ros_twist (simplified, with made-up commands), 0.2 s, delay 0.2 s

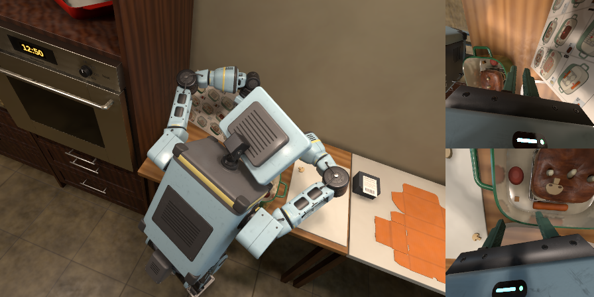R 453 -65 1015, -13 -6 -99, -64 77 4, 64. L 457 236 1114, -31 5 -95, 94 16 -30, 15. Base. Camera -431 -294 2081, 54 34 -77, 67 -73 15

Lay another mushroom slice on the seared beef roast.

right_twist: {linear: {x: 0.219, y: -0.115, z: -0.072}, angular: {x: 0.13, y: -0.11, z: 0.86}}
right_gripper: {position: 0.064}
left_twist: {linear: {x: 0.000, y: 0.000, z: 0.000}, angular: {x: 0.00, y: 0.00, z: 0.00}}
left_gripper: {position: 0.015}
cmd_vel: {linear: {x: 0.000, y: 0.000}, angular: {z: 0.00}}
